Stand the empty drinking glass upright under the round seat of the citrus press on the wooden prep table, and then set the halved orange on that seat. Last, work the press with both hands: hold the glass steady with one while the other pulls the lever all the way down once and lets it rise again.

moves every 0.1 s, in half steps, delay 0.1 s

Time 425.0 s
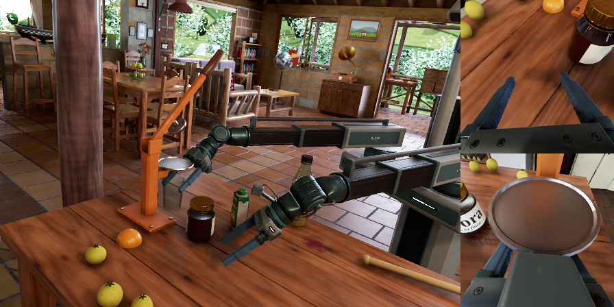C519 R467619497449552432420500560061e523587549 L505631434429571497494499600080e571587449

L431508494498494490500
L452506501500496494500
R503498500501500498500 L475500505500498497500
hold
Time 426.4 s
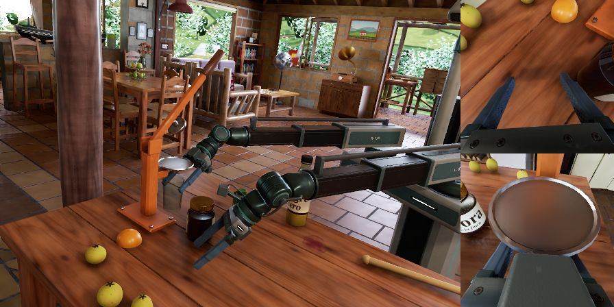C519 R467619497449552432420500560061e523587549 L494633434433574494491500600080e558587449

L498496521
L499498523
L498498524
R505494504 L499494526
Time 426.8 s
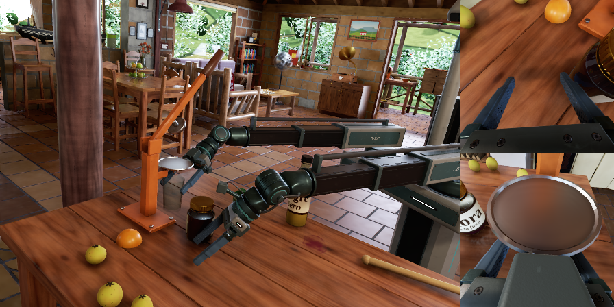C519 R467620497449552432420500560080e523587549 L493634439433574494491500600079e557587454

R517494520 L501494527
R530494539 L500494528
R545496559498498496500 L498494527
R554498569496498492500 L498494524
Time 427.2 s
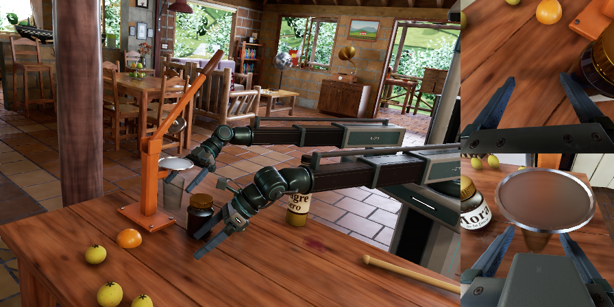C519 R473620505450553431420501560080e529587556 L493633444433574494491500600079e557587459

R552500562491496482500 L499496520
R544502547488494474500 L500496516
R532502530487492468500 L500496513
R524498518486492467500 L499494507
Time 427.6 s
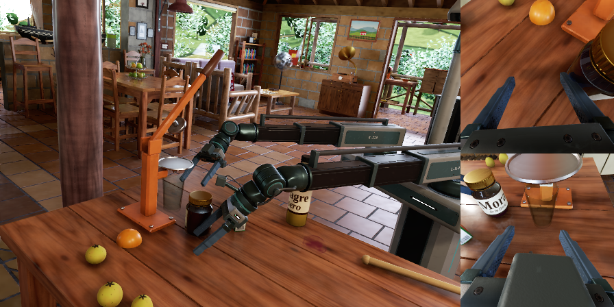C519 R482621515462555425420521556080e531587569 L492633448433574494491500600080e557587462

R517492511486492467500 L493488496499500504500
R513490509486492467500 L483480489499500510500
R515486504486492467500 L473472485498500514500
R515482504485492469500 L466466487497500519500
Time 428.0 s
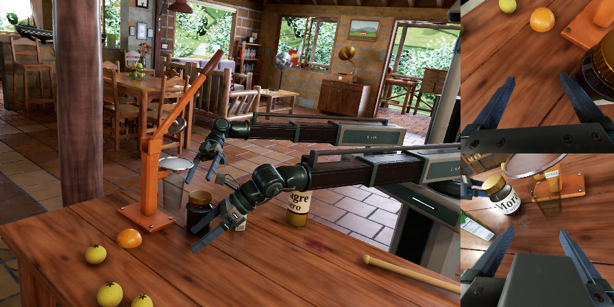C519 R486620517480553417425546547080e523587575 L489630446428569494491500600080e556587460

R513478506485494469500 L458460491498500521500
R512474505486494467500 L452454491498500524500
R512472505485492469500 L450452494498500524500
R510468503485492469500 L447450497498500524500
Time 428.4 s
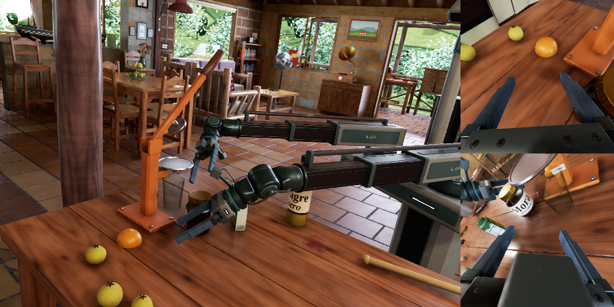C519 R488616518497546411437568537080e516587579 L478622444418556493491500600080e553587459

R512464502485492469500 L448448500498500524500
R510462503485492469500 L448446500498500524500
R512458505485492469500 L448444503496500526500
R512456505485494469500 L448444503498500524500
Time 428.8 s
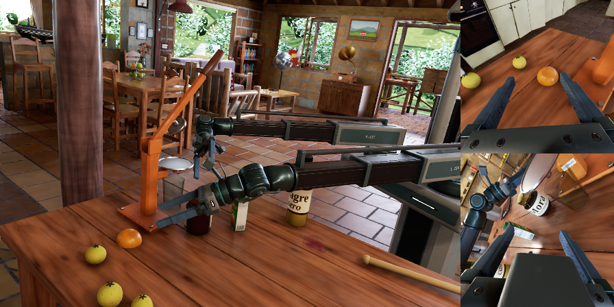C519 R490608519512534407454585525080e509587581 L466612444409540492491500600080e546587459

R509452505486494467500 L451446503498500524500
R509450505485492469500 L456450502498500521500
R509450505485492469500 L465458501499500517500
R510448506487492468500 L473466501498500514500
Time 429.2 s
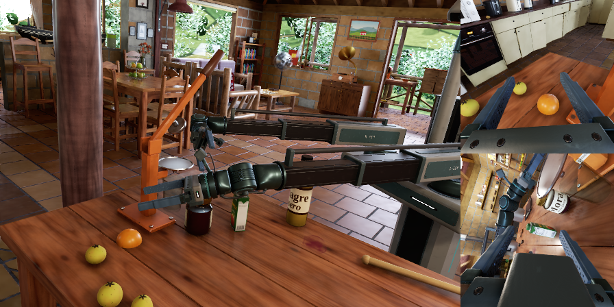C519 R492599520523519405476596513080e503587583 L456603445404525491491500600080e540587460

R509446508486490467500 L486476501
R508446509486490470500
R508452509488490474500
R506458508490492478500
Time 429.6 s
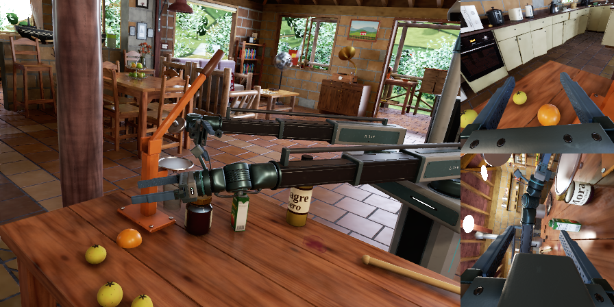C519 R493589521533503406498600503080e499586584 L454600445403521491491500600080e538586460

R505472504493496486500
hold
hold
hold
R502496501
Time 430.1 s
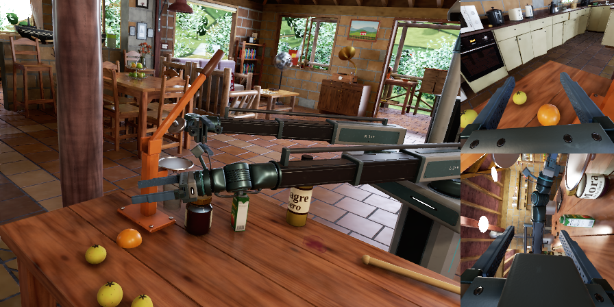C519 R494586522534499406504600500080e498586584 L454600445403521491491500600080e538586460

hold
R500494500 L503494503
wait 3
R503498500 L503498500
R503510500e498514499 L503508500e497514500
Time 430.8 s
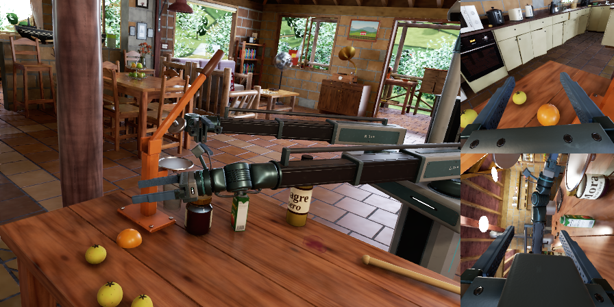C519 R494586522534499406504600500080e498586584 L454601445403522491491500600080e538586460

R503524500e497532500 L503522500e497532500
R502540501e497540500 L500538500e497540500
R502548501e497544500 L500548500e496544499
R502550501e496544499 L502550501e497544500
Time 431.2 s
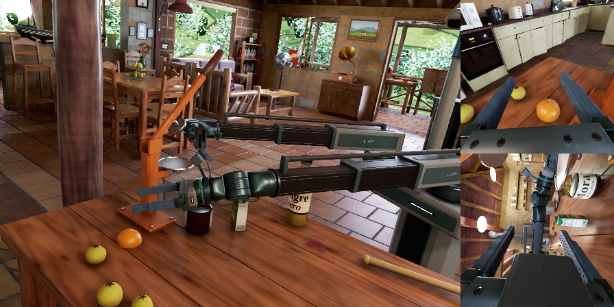C519 R494595522534499406504600501080e498595584 L454609445403522491491500600080e538595460

R503546500e496542499 L502546501500500503500e497542500
R503544500e496544499 L503544500e497544500
R502542501e496542499 L503542500e497542500
R502542501e496542499 L503542500e497542500
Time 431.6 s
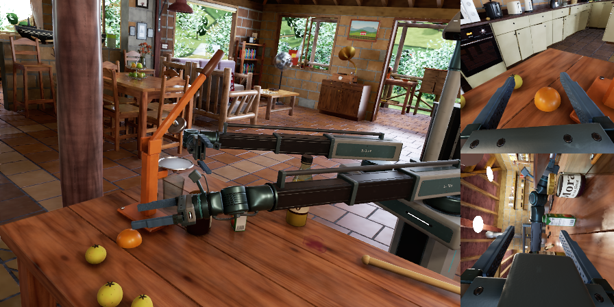C519 R494605522534500406504600501080e498605584 L454620445403523491491500600080e538605460

R502544501e496542499 L502542501e497542500
R501542498e497544497 L502540501e497544500
R501532498e497542497 L502532501e500542500
R503516500e497530497 L501516498e500530500
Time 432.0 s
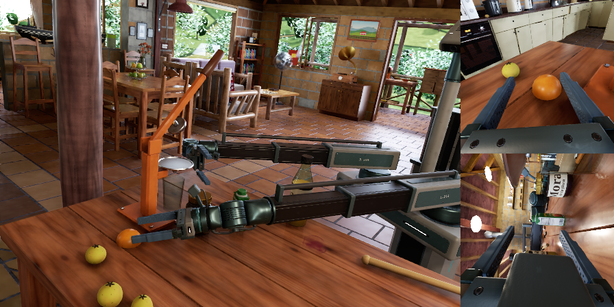C519 R494614522534499406504600500080e498615584 L454629445403522491491500600080e538615460

R502502501
L503492500
hold
hold
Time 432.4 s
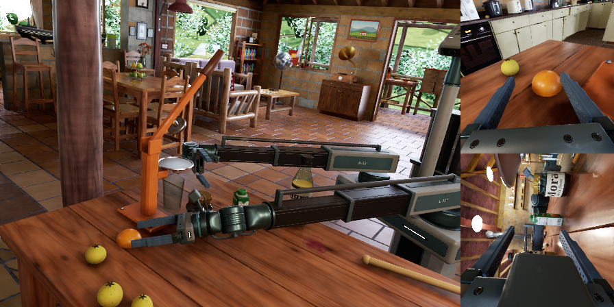C519 R494615522534498406504600500080e498616584 L454630445403521491491500600080e538616460

L491500508500500497500
L481506513501502496500
L480508512501502496500
L484508507500500494500
L489506504500500494500
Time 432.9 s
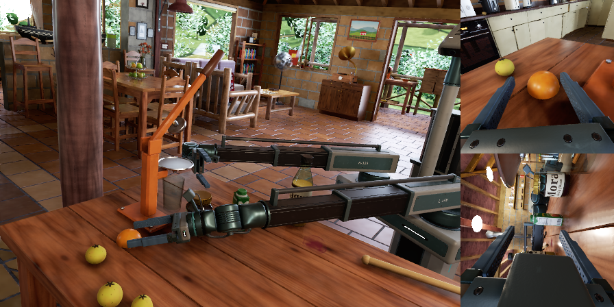C519 R494615522534498406504600500080e498616584 L450632447403525492492500600080e534616461

L493504502501500496500
hold
hold
hold
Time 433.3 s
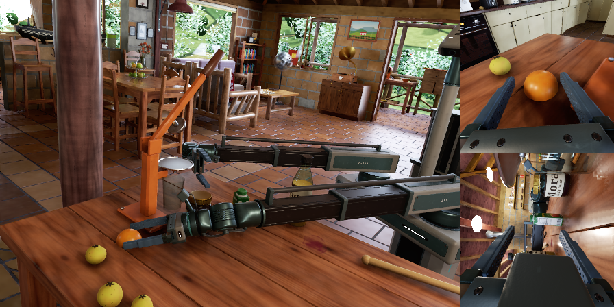C519 R494615522534498406504600500080e498616584 L449633448404527492492500600080e532616461

L503494500500500500497
hold
hold
L501496498500500500497
hold
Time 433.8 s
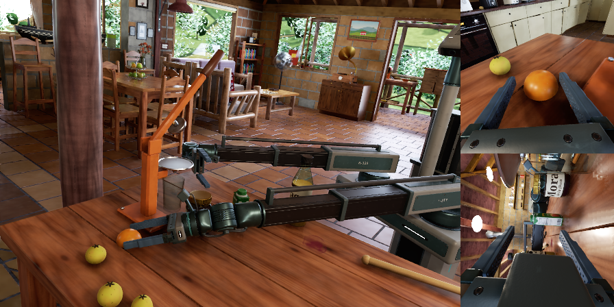C519 R494615522534498406504600500080e498616584 L449633448404527492492500600074e532616461

L502494501500500500497
L502494501
L502494501500500500497
hold
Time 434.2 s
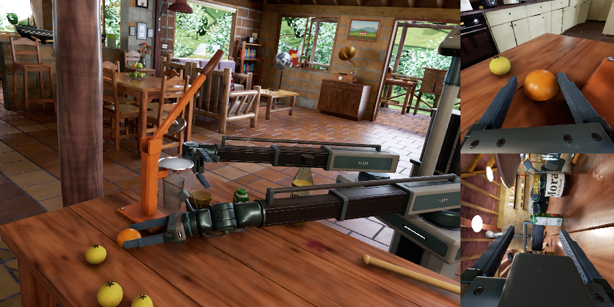C519 R494615522534498406504600500080e498616584 L449633448404527492492500600068e532616461

L503494500500500500497
hold
L501494498500500500497
hold
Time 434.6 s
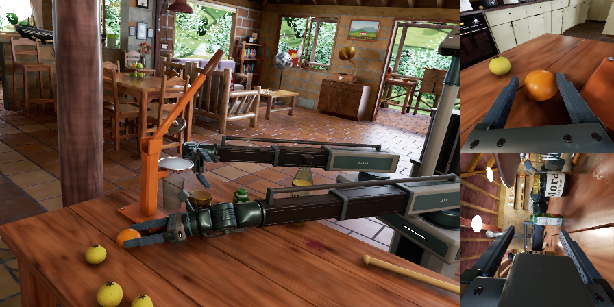C519 R494615522534498406504600500080e498616584 L449633448404527492492500600062e532616461

L501494498500500500497
hold
L503494500500500500497
hold
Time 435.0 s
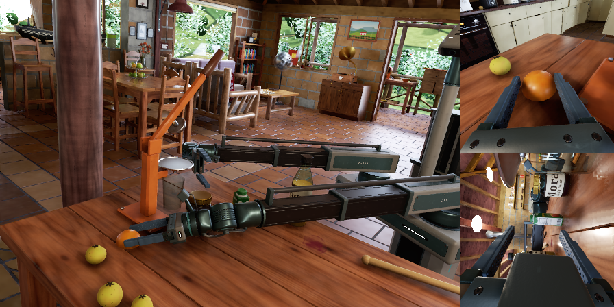C519 R494615522534498406504600500080e498616584 L449633448404527492492500600056e532616461

L502496501500500500497
hold
hold
L503496500
L507496498500500500497
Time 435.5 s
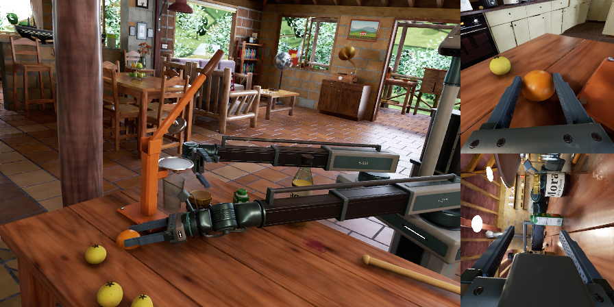C519 R494615522534498406504600500080e498616584 L449633448404527492492500600055e532616461

L514496496
L522496495
L522496495
L521496497
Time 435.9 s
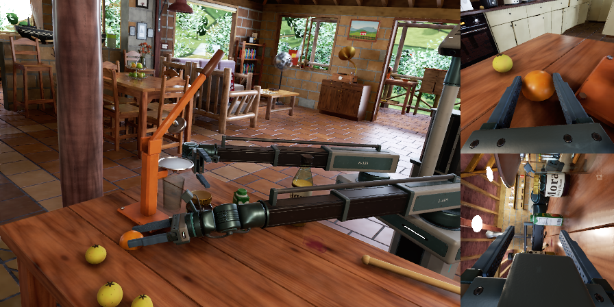C519 R494615522534498406504600500080e498616584 L452633447404527492492499600054e536616461

L518496497
L514496499
L508496499498500499521
hold
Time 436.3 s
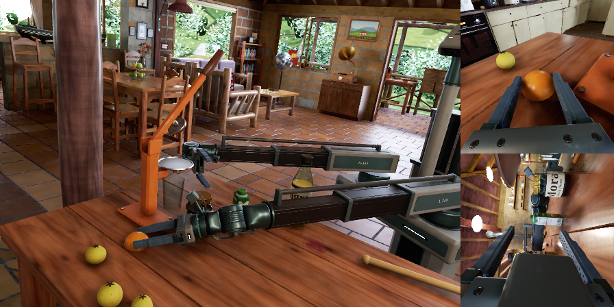C519 R494615522534498406504600500080e498616584 L455633446404527492492499600054e538616460

hold
hold
hold
hold
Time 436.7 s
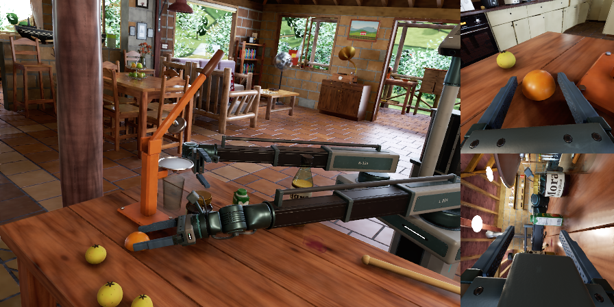C519 R494615522534498406504600500080e498616584 L455633446404527492492500600075e538616460

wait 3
L497500500500502497500
L493506499501504496500
L493506499501502496500
L496504499501502496500
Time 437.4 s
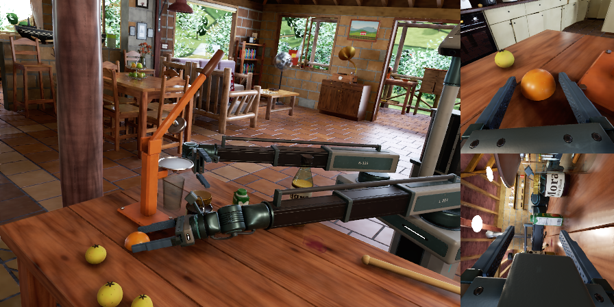C519 R494615522534498406504600500080e498616584 L454635446405530494493500600075e536616459

L499504502
L500502500500500497500
hold
hold
